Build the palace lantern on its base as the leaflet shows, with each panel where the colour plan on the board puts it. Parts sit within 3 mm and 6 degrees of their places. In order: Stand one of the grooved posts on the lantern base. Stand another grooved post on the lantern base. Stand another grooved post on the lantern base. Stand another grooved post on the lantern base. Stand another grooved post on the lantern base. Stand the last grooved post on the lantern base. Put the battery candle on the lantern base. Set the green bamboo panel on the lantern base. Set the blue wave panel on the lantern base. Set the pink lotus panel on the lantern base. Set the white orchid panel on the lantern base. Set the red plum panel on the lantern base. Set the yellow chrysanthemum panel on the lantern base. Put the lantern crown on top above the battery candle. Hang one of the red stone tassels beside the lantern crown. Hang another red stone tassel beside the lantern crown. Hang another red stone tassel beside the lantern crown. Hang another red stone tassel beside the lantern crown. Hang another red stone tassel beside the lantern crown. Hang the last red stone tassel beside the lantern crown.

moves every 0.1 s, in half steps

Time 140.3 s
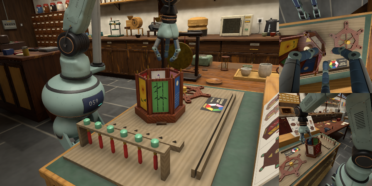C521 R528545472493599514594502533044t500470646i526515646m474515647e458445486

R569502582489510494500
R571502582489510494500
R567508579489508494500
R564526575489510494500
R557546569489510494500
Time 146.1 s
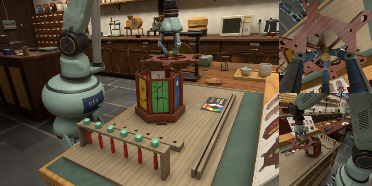C521 R531541469501600500600499490022t500481646i517509646m484509645e455443489

R443498421498522502500
R444498423498520500500
R449500428500520500500
R458502438500520502500i478488487m520487488
R468506455498514502500
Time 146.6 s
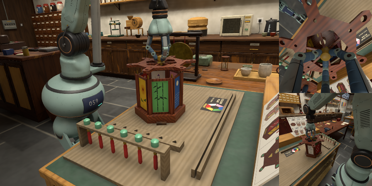C521 R518541450501600500596499472022t500481646i517509646m484509646e448440485

R481512472
R491510486500502500500
R497504495
R498500500
hold
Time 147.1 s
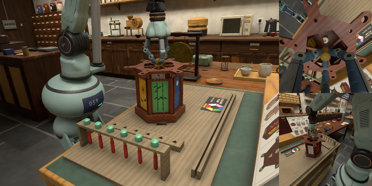C521 R516543447501600500595499470022t500481646i516509646m484509646e448441484

hold
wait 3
R502502500
R502504500498500502500
R500508500
R500508500
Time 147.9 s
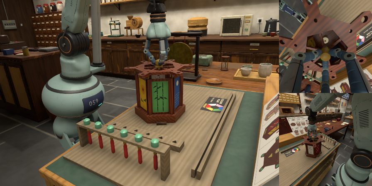C521 R516544448500600499595500470022t500481646i516509646m484509646e448441484

R500508500
R500508500
R500508500
R500508500
R500508500
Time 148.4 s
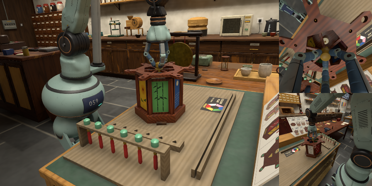C521 R516547447500600499595500470022t500481646i516509646m484509646e449441483

R500508500
R500508500
R500508500
R500506500
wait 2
Rt500509496i489493494m511493494
R500502500t500499500i499500500m501500500
Rt500498500i502501500m498501500
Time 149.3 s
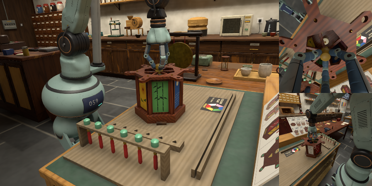C521 R516549447500600499595499470023t500480646i517510646m483509646e450442483

R500498500
R500488500
R498474500
R491454492
R479444481t500501500m499500500
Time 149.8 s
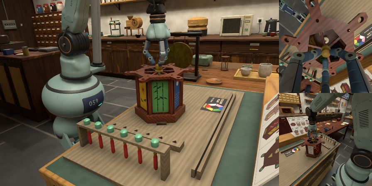C521 R516543447500600499595499470027t500479646i518510646m482510646e448440484

R455462462502494500500t500499500i501501500m499501500
R432484441502490500500t500499501i501501501m498501501
R420498431500490500500t500498501
R418504430500490500500i501501501
R418506430500490502500
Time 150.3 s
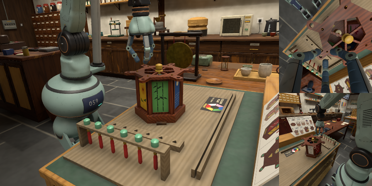C521 R498538432501600500597499477030t500477646i520511647m480511647e439438484

R419504428498492502500
R418504430498492502500
R418506430500490502500
R419506428500490502500
R419506428498490502500
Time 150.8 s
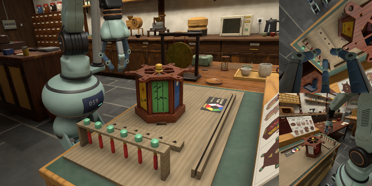C521 R476539412501600500599499486030t500477646i520512647m480511647e436438479

R418510430498490502500
R418516430498490502500
R426530434500490502500
R434544442500492502500
R452560455
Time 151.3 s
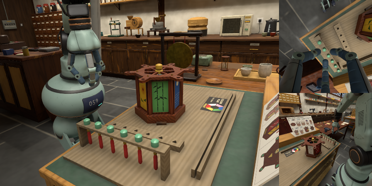C521 R456546395500600500600500495030t500477646i520512647m480511647e435442468

R469574473498498502500
R484584487
R495586495
R500582500
R502572502
